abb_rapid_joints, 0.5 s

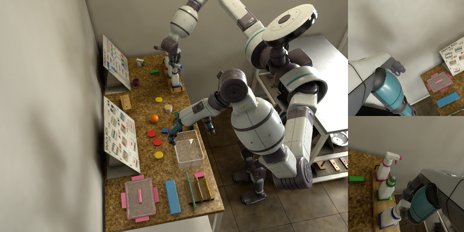R joints -15 131 10 114 -80 85 -16, 530 -519 223, 1 0 -100, -59 -80 -1, 15, tips 20 39 153, 34 74 155, 8 75 154. L joints 108 58 -34 96 71 -112 24, 665 448 633, 0 0 -100, -100 0 0, 119, tips 21 14 152, 30 -130 154, 6 -130 154. Torso joints 495. Base. Camera 839 1047 1398, -12 -67 -73, -98 21 -3
T_ROB_R: MoveAbsJ [-14.9,130.6,10.1,113.7,-80.4,84.9,-15.9], vmax, fine, tool0;
T_ROB_R: g_MoveTo 15.4;
T_ROB_R: Set_thumb [20.4,38.9,153.1];
T_ROB_R: Set_index [33.9,73.9,154.6];
T_ROB_R: Set_middle [8.3,75.5,154.0];
T_ROB_L: MoveAbsJ [108.2,58.0,-34.1,95.8,71.0,-111.5,24.1], vmax, fine, tool0;
T_ROB_L: g_MoveTo 119.0;
T_ROB_L: Set_thumb [21.4,13.5,151.9];
T_ROB_L: Set_index [29.9,-129.6,153.6];
T_ROB_L: Set_middle [5.8,-130.1,154.5];
Set_torso [495.4];
Set_base [0.0,0.0,0.0];

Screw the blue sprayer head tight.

T_ROB_R: MoveAbsJ [-20.5,128.5,11.1,95.9,-44.2,88.5,21.8], vmax, fine, tool0;
T_ROB_R: g_MoveTo 1.0;
T_ROB_R: Set_thumb [25.9,75.2,137.8];
T_ROB_R: Set_index [30.4,54.0,147.8];
T_ROB_R: Set_middle [8.1,57.6,146.2];
T_ROB_L: MoveAbsJ [108.1,58.1,-34.0,95.9,71.1,-111.5,24.1], vmax, fine, tool0;
